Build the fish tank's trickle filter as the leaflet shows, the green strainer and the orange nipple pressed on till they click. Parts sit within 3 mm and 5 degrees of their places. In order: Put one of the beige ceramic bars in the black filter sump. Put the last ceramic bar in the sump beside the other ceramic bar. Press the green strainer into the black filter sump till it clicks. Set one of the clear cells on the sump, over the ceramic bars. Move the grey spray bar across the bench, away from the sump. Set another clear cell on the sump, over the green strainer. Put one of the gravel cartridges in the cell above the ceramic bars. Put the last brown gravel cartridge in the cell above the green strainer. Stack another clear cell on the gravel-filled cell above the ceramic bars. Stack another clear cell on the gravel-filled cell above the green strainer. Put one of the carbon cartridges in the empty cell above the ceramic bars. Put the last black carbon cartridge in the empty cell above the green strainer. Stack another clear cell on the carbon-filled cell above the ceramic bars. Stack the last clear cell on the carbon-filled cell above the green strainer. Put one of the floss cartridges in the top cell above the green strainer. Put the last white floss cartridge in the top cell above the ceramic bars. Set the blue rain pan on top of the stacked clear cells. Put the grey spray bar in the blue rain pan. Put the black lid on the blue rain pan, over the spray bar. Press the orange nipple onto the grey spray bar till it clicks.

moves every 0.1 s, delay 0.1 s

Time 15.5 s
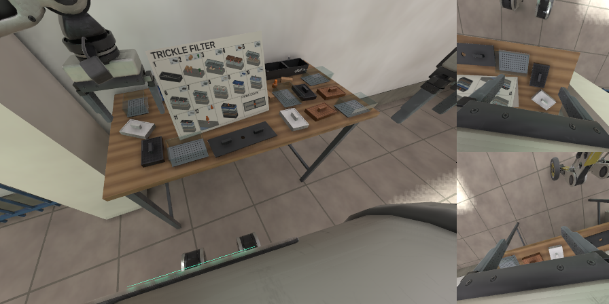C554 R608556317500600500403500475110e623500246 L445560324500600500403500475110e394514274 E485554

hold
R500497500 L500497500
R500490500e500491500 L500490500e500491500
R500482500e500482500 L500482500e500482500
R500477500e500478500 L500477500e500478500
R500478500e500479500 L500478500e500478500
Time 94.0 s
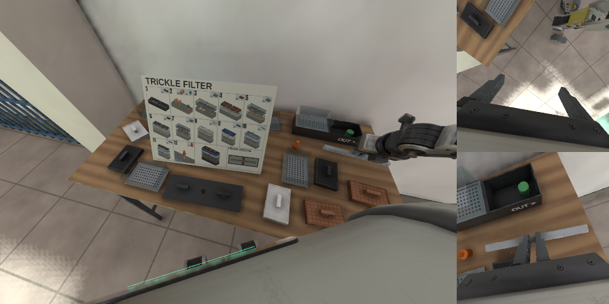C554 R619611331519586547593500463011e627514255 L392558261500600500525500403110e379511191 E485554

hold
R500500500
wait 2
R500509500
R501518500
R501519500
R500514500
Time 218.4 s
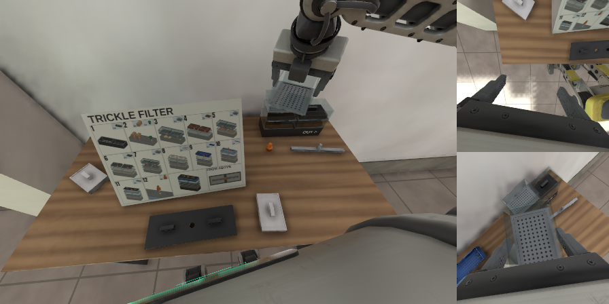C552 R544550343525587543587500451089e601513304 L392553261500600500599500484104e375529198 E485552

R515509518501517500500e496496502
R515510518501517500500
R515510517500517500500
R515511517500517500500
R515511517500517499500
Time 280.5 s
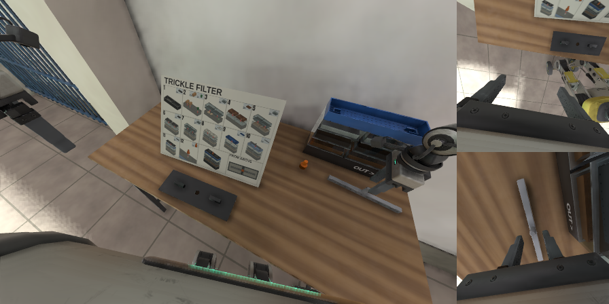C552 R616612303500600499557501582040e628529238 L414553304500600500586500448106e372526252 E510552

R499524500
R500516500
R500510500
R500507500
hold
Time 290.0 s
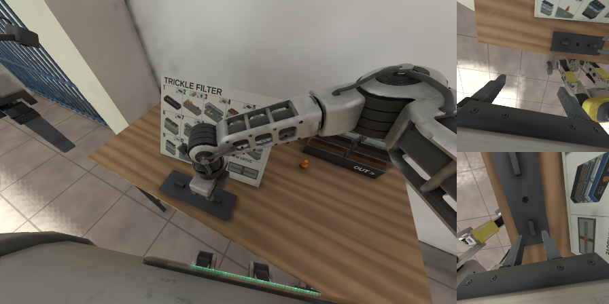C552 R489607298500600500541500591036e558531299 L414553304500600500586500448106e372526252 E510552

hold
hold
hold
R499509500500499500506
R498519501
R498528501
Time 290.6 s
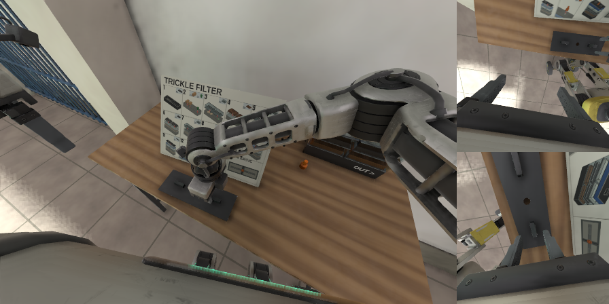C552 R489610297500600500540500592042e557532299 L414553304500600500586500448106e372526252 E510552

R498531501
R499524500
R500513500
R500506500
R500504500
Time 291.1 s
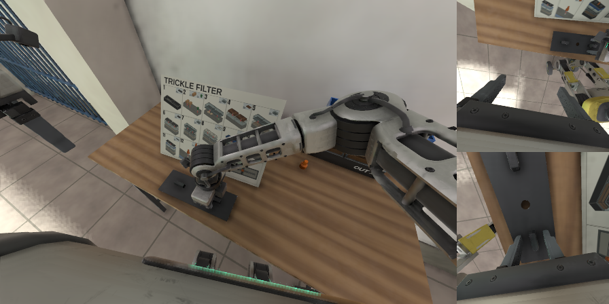C552 R488622298500600500540500592042e555540298 L414553304500600500586500448106e372526252 E510552

hold
hold
hold
R500500500500500500460
R500500500500500500460
R500500500500500500470
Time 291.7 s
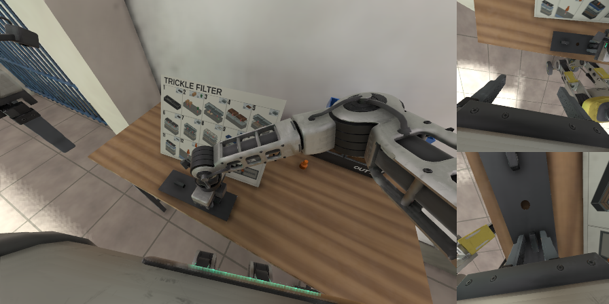C552 R488623298500600500540500592015e555540297 L414553304500600500586500448106e372526252 E510552

hold
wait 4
R500496500
R501490500
R505480501
R510471502
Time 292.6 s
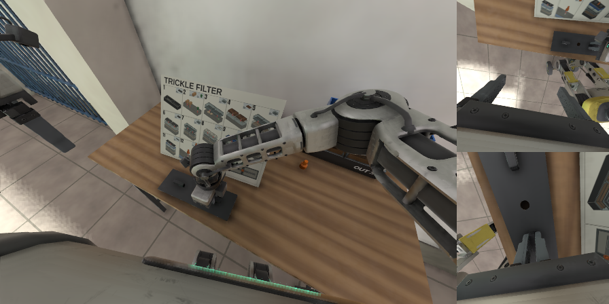C552 R488620298500600500540500592011e555539298 L414553304500600500586500448106e372526252 E510552

R520466505
R529464507500501500500
R535464509
R538465509
R539465509500501500500e540475489
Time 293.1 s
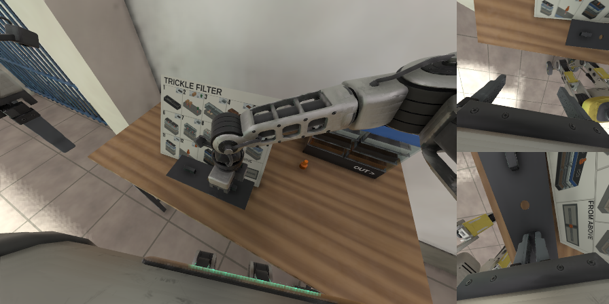C552 R503601301500600500540500591011e569527297 L414553304500600500586500448106e372526252 E510552

R539465510e538476486
R539465510499501500500e537478483
R539466509499501500500
R539465509
R539466509500501500500
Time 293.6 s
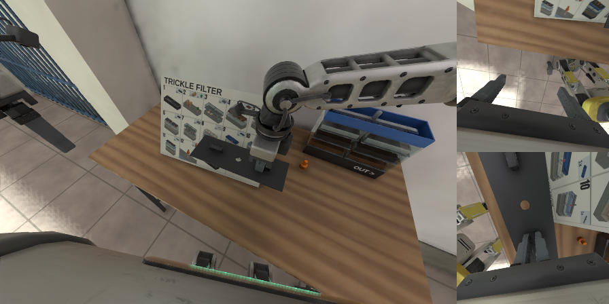C552 R524582306500600500542501591011e591515289 L414553303500600500586500448106e372526252 E510552

R539466510
R539465510
R539465510500501500500
R539466510
R540467510500501499500
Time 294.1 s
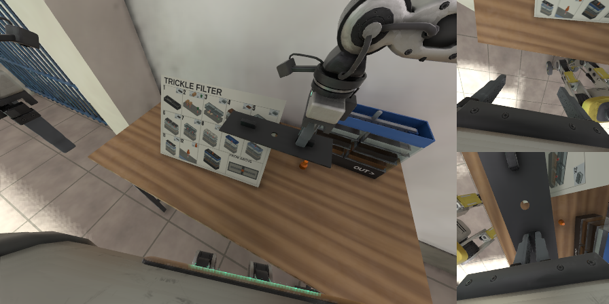C552 R546563311499600499543501590011e607508275 L414553304500600500586500448106e372526252 E510552

R541469510e515490478
R543476510500501500500
R546484511501502500500
R549492512
R551498513500501500500
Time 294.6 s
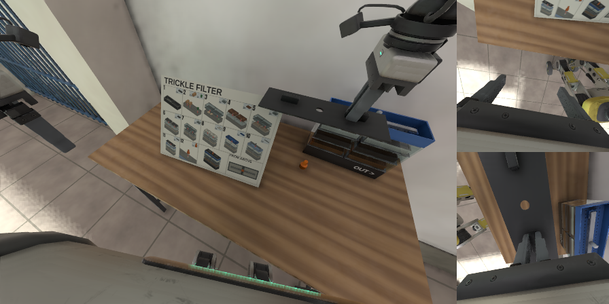C552 R570550316500600500545500589011e616506263 L414553304500600500586500448106e372526252 E510552

R551503512500501500500
R550507512
R548511512500501499500
R547514511e505506493
R543515510501501500500e504505494
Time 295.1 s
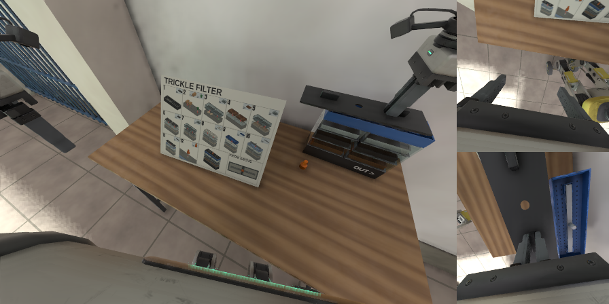C552 R597554323500600499546501589011e621511257 L414553304500600500586500448106e372526252 E510552

R538513509
R527509507
R515505504500501500500
R506502502
hold
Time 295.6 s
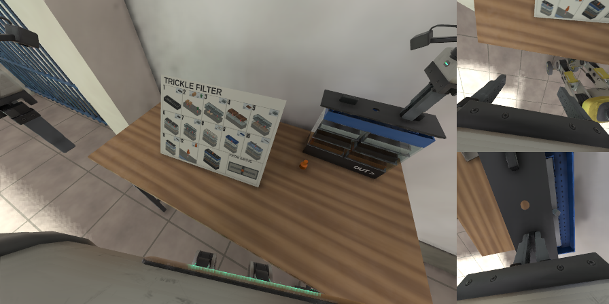C552 R613559326500600499548501588011e622513255 L414553304500600500586500448106e372526252 E510552

hold
hold
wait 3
R508501505
R516503510
R524505515
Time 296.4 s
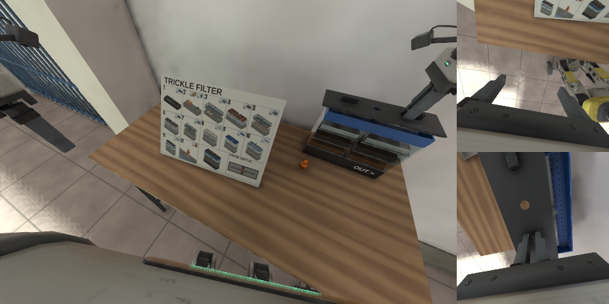C552 R615560328500600499547501588011e622513256 L414553304500600500586500448106e372526252 E510552

R529506518
R526507516
R519508512501500499500
R510512507
R503516502
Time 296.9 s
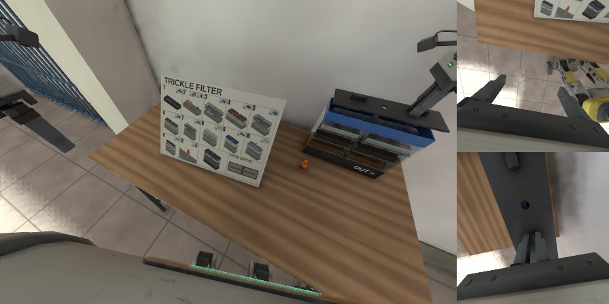C552 R627564335500600500548500588011e617515264 L414553304500600500586500448106e372526252 E510552

R500515500
R500511500
R500507500
R500505500
hold
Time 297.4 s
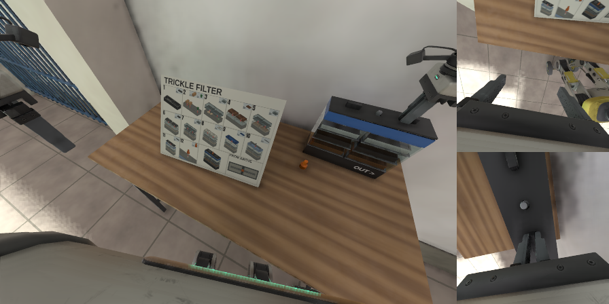C552 R628571335501600500547500588011e618518264 L414553304500600500586500448106e372526252 E510552

hold
hold
hold
R500500500500500500529
hold
hold
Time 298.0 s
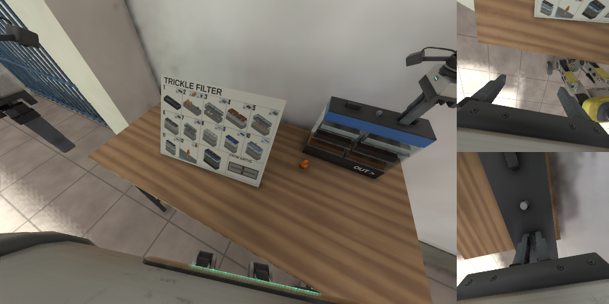C552 R628571335500600500548500588029e618518264 L414553304500600500586500448106e372526252 E510552

hold
R500498500
R500494500
R497488500
R493481500500499500500
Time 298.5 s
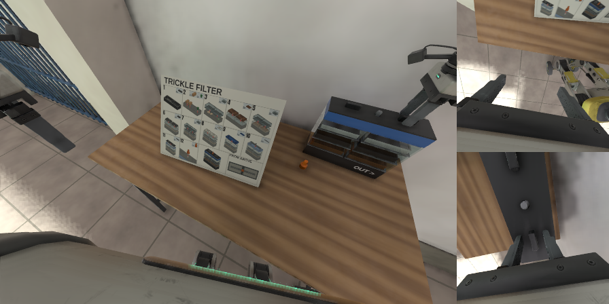C552 R628569335500600500548500588040e618518264 L414553304500600500586500448106e372526252 E510552

R483480499500498500500
R472485497500497500500
R463492496500497500500
R456498496500497500500e500494498
R452502496500496500500
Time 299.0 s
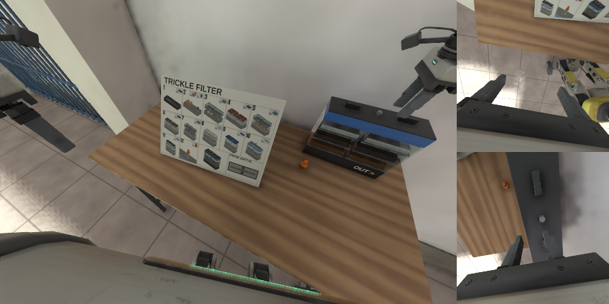C552 R614562334500600500544499590040e618514263 L414553304500600500586500448106e372526252 E510552

R452505495500495500500
R453509496500495501500
R455515496499496501500
R460523496499497501500
R466531497500497500500
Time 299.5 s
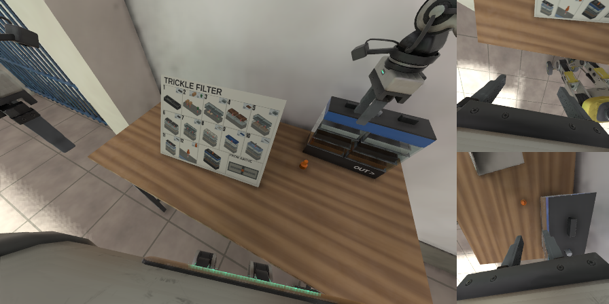C552 R588567332500600500536500593040e616514265 L414553304500600500586500448106e372526252 E510552

R473536497500497500500
R478537498
R483531498500499501500
R490521499
R495511500501499500500
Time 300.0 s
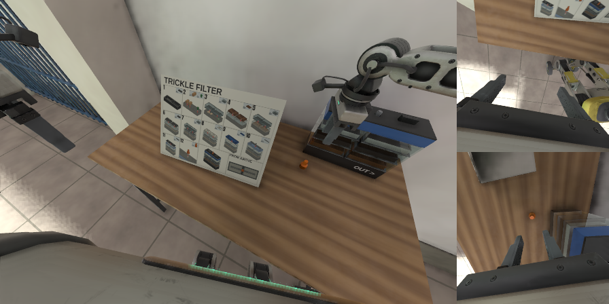C552 R575585331500600500533500594040e614521270 L414553304500600500586500448106e372526252 E510552

R498504500
hold
hold
R500500500
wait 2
R500507500500500500514e499498501
R500514500e498503503
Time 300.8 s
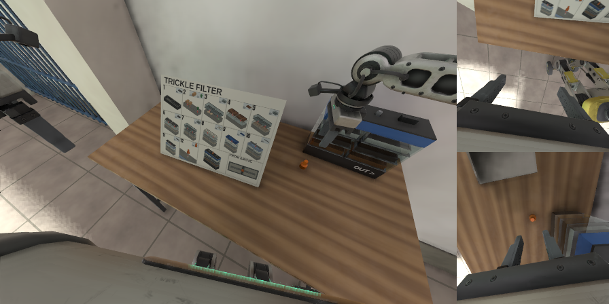C552 R575586331500600501532499595040e613522271 L414553304500600500586500448106e372526252 E510552

R500520500e498507503
R500525500
R500529500500499500500
R499532500
R500534501
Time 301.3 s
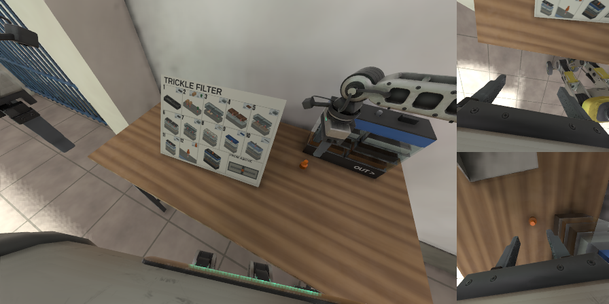C552 R574598331500600500532500595054e612526272 L414553303500600500586500448106e372526252 E510552

R500536501
R500539500
R499538500
R500528500
R500517500
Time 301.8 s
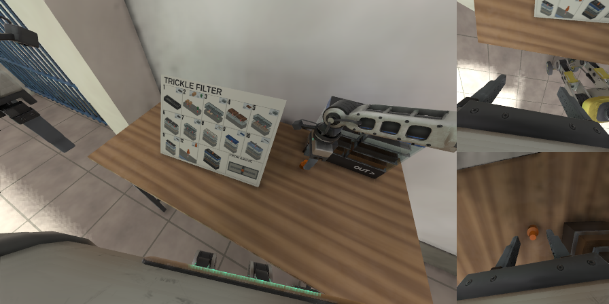C552 R574618331500600500531500595054e609535275 L414553304500600500586500448106e372526252 E510552

R500510500
R500507500
R500504500
hold
hold
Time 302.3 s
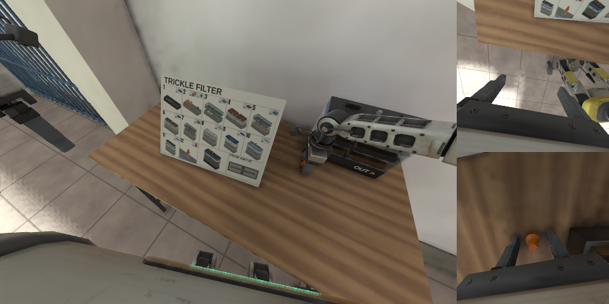C552 R574624331500600500531500595054e608538275 L414553304500600500586500448106e372526252 E510552

hold
R500499500500500500460
R500500500500500500460
R500500500500500500463
hold
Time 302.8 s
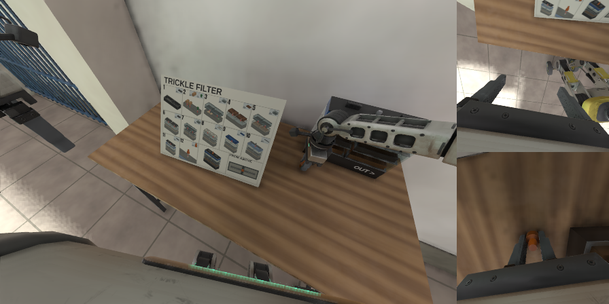C552 R574624331500600500531500595024e608538275 L414553304500600500586500448106e372526252 E510552

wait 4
R500496500
R500490500
R500479500
R500469500
R500459500
R500452500e506475496
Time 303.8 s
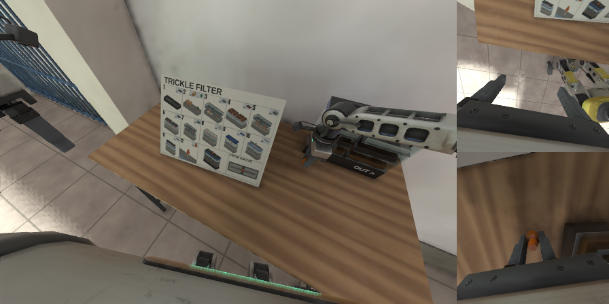C552 R574616331500600501531499595024e610534274 L414553304500600500586500448106e372526252 E510552

R500448500
R503449500
R507454500499498500500
R512458500499497500500
R518463499500496500500
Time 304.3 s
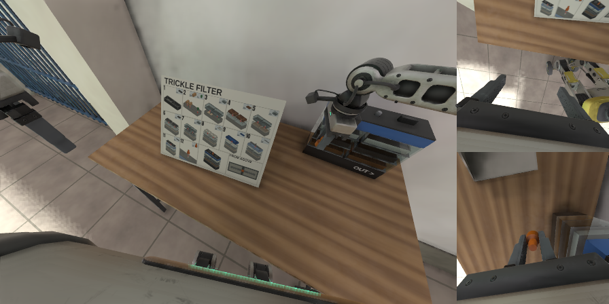C552 R576589331500600500530500595024e614523271 L414553304500600500586500448106e372526252 E510552

R523467498500495500500
R526470498500495500500
R527471499500495500500
R528473498499494500500
R529477498499494500500
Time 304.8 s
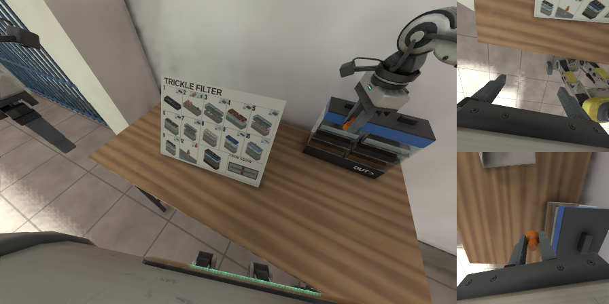C552 R588571330500600501522499598024e618517264 L414553304500600500586500448106e372526252 E510552

R529482499500494499500
R526487499500495499500
R519492499500496500500
R511496499
R505498500
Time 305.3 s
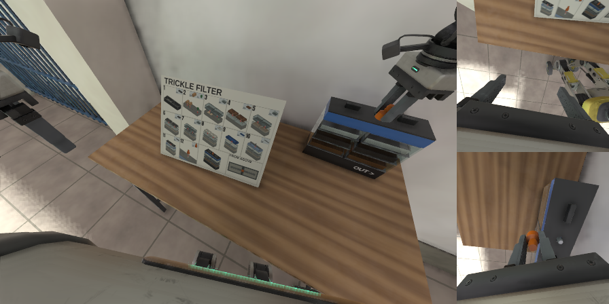C552 R602562329500600500512500599024e620515260 L414553304500600500586500448106e372526252 E510552

R502499500
hold
hold
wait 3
R505502507
R511504515e493497511
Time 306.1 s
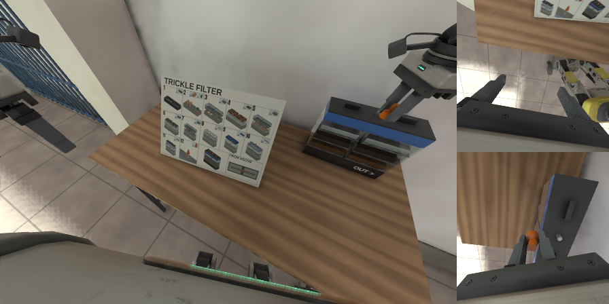C552 R603561329500600500511500599024e620515259 L414553304500600500586500448106e372526252 E510552

R516506523
R520506528501499499500
R518508525
R514508519
R508510510
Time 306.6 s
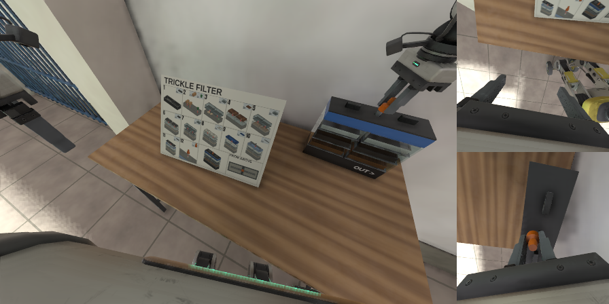C552 R612564341500600500510500599024e614515268 L414553304500600500586500448106e372526252 E510552

R502512503
R500511500
R500508500
R500506500
R500504500
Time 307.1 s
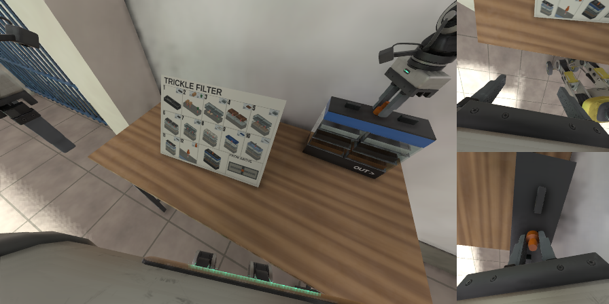C552 R614570343501600501510499599024e613517271 L414553304500600500586500448106e372526252 E510552

hold
hold
R500505500
R500507500
R500510500
R500513500
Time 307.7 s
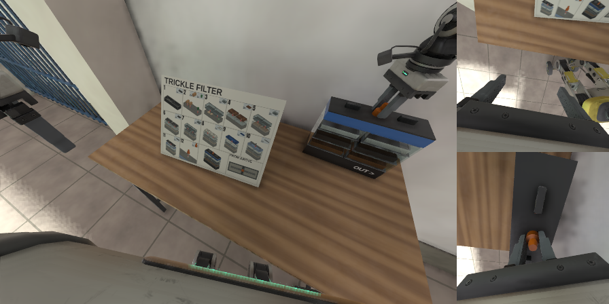C552 R614570343501600501510499599024e613517271 L414553304500600500586500448106e372526253 E510552

R500515500
hold
R500511500
R500506500
R500502500
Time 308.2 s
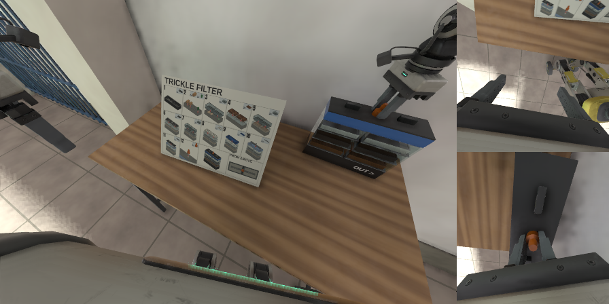C552 R614571343501600501511499599024e613518271 L414553304500600500586500448106e372526253 E510552

R500499500
R500498500
hold
hold
R500501500
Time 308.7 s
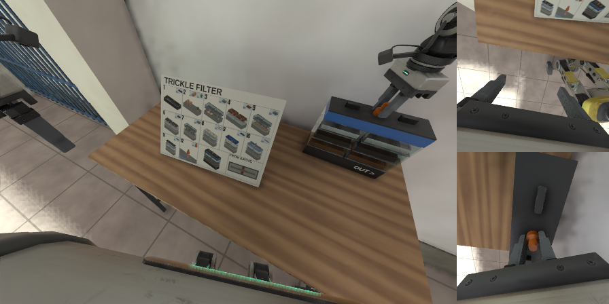C552 R614570343500600501510499599024e613517271 L414553304500600500586500448106e372526252 E510552

R500503500
R500504500
hold
hold
R500503500499500500520
hold
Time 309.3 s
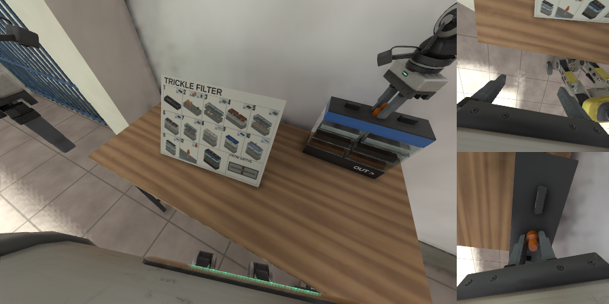C552 R614571343501600501510499599024e613518271 L414553304500600500586500448106e372526252 E510552

hold
hold
R500499500
R500496500
R500490500501500500500
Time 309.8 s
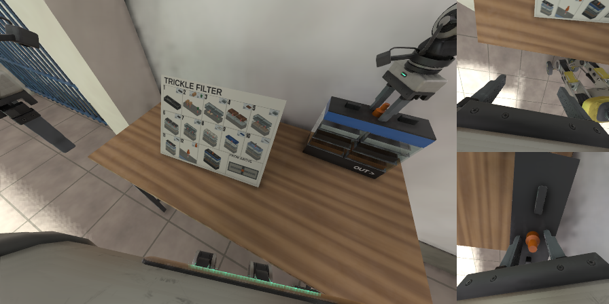C552 R614571343501600500510500599044e613518271 L414553304500600500586500448106e372526252 E510552

R499479499
R499470497
R495467489
R490469479
R486479468
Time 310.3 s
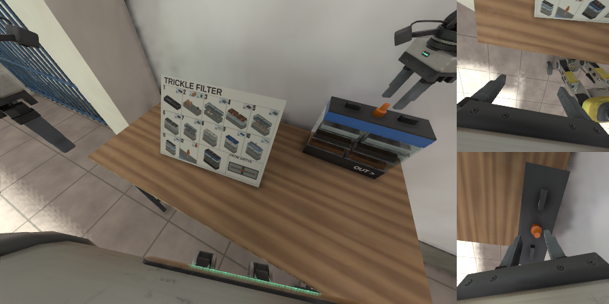C552 R612558340501600501510499599044e614513269 L414553304500600500586500448106e372526252 E510552

R482490459
R480499455e520500463
R480504454
R480508457
R483511462
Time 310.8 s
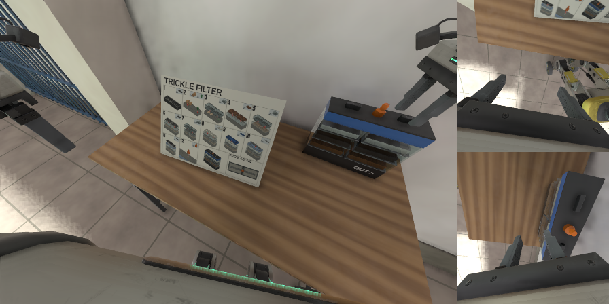C552 R602555317501600501510498599044e624512251 L414553304500600500586500448106e372526252 E510552

R488510473
R492507484
R496504493
hold
hold
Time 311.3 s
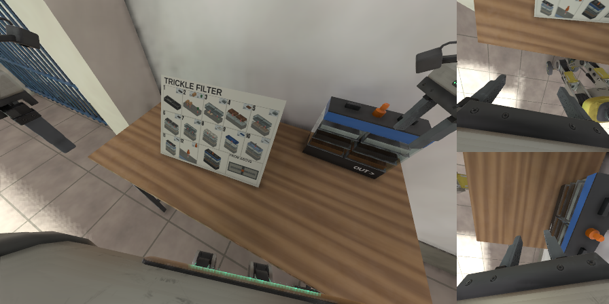C552 R597558307501600501510499599044e627515242 L414553304500600500586500448106e372526252 E510552

hold
hold
hold
hold
hold
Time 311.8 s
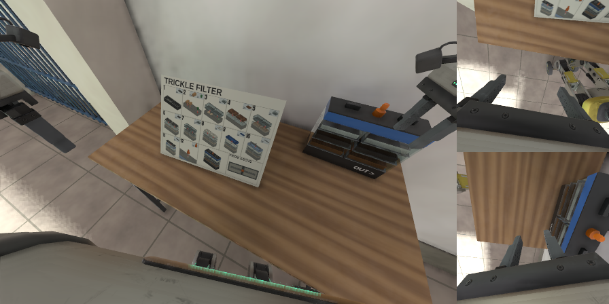C552 R597558307501600501510499599044e627515242 L414553304500600500586500448106e372526252 E510552

hold
hold
hold
hold
hold
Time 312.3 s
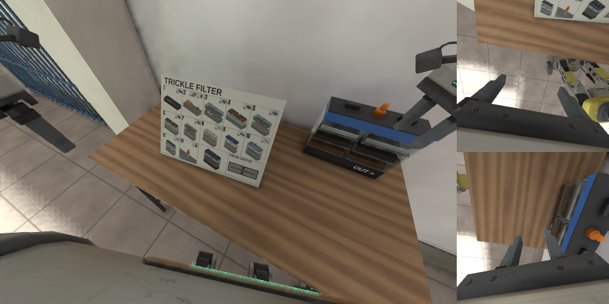C552 R597558307501600501510499599044e627515242 L414553304500600500586500448106e372526252 E510552

done
